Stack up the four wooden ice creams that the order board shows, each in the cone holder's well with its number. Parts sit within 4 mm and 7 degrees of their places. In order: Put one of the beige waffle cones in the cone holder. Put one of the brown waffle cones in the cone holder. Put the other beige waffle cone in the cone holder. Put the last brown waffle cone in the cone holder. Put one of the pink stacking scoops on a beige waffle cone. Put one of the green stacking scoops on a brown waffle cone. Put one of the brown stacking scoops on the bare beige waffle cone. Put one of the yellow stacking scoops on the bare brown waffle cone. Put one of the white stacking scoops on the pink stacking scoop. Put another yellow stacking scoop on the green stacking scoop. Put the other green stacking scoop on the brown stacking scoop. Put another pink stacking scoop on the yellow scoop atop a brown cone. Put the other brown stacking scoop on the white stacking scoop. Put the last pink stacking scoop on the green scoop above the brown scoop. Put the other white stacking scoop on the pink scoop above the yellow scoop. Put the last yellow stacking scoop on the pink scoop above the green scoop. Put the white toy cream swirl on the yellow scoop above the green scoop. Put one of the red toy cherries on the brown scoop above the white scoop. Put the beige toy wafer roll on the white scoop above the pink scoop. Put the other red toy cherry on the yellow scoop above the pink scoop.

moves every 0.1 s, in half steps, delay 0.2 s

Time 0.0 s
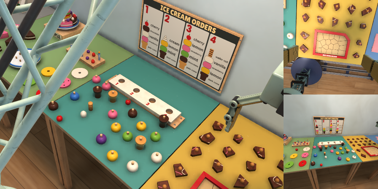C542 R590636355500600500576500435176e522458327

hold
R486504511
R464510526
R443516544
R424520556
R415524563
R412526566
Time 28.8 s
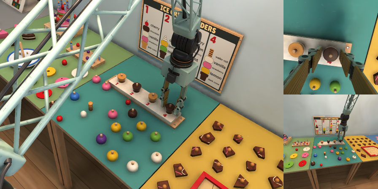C542 R550705459500600500576500435056e518517412

R452442523500500500503
R428462538497500500503
R415480545497500500503
R409496553
R406498549
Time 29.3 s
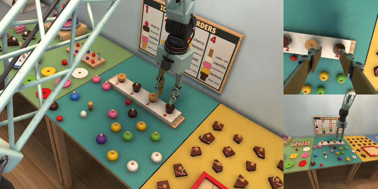C542 R541692464500600500576500435059e509507411

R405500551
R406504549
R406506549
R406508549
R406510549
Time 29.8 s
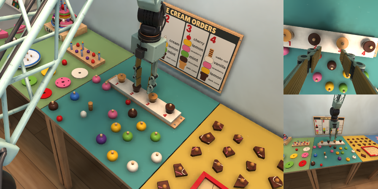C542 R516691478501600499576498435059e491507420

R408512548
R408518548
R409520550
R414526546
R423530541
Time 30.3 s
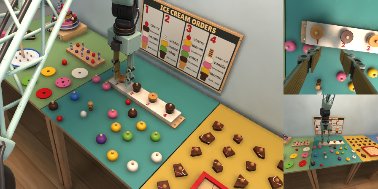C542 R492694491501600499576498435059e474512428

R444536529
R468532518
R488520504
R498508501
hold
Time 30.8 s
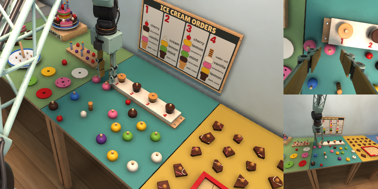C542 R474702500501600498576498435059e462520436

hold
R502524499501500502500
R500546497
R502554499
R502540499
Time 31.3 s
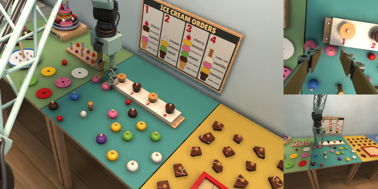C542 R474704501500600500576500435059e463522436

R500524500
R500518500
hold
hold
hold
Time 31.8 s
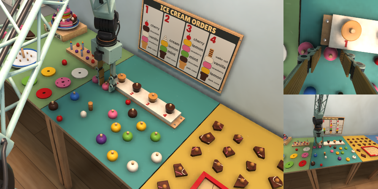C542 R474714500500600499576500435059e464529440

R500500500500500500473
hold
hold
hold
hold
hold
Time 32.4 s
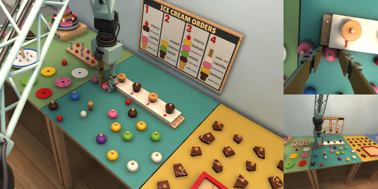C542 R475714500500600500576500435043e464529440

hold
hold
R500470500
R504440502
R519412508
R541410519
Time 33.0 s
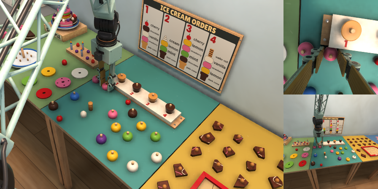C542 R475713500500600500576500435042e464528439

R564426528
R577450535
R568490530
R546512519
R522518511
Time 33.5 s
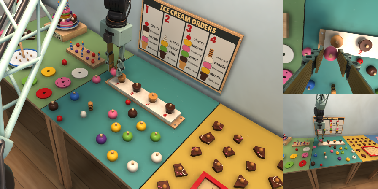C542 R487693506499600500576500435042e470517433

hold
R500500500
hold
hold
hold
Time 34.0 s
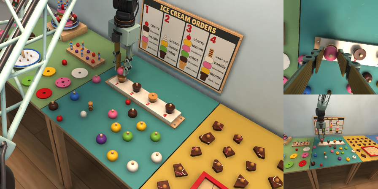C542 R493694509500600500576500435042e474521434

R503506500
R503512500
R503516500
R500516500
R500514500
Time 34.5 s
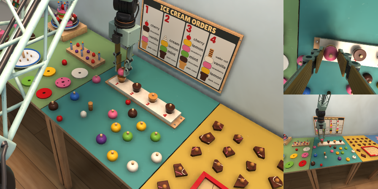C542 R493696509500600499576500435042e474522434

R500514500502500499500
R502510499
R500506500
hold
hold
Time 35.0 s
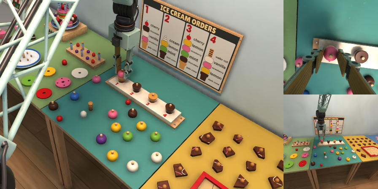C542 R493699509500600500576500435042e474524435

hold
R499504498498500501513
hold
hold
hold
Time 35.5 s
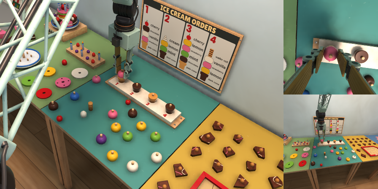C542 R493699508500600500576500435044e474524435

R501498502
hold
R500484500500504500500
R500460500500512500500
R501434494500520500503
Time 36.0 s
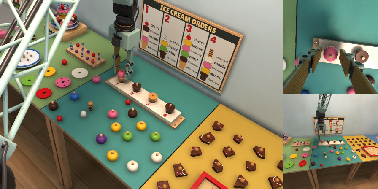C542 R493700508500600500576500435056e475525435

R502420483500522500500
R506432457500522500500
R510466423498520501500
R514500399498520501500
R515514391498522501500
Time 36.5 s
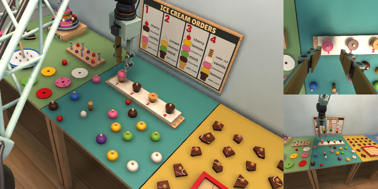C542 R494683502500600501563501422059e474511428

R515514391497522500500
R516520392496520501500
R515522393496520501500
R513522392496520501500
R513524395496520501500
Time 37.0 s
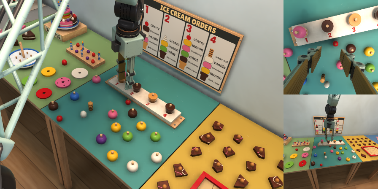C542 R498687474500600502547502412059e479500419

R513526395496522501500
R514530396496522501500
R513530395496520501500
R513532398496520501500
R512534403496522501500
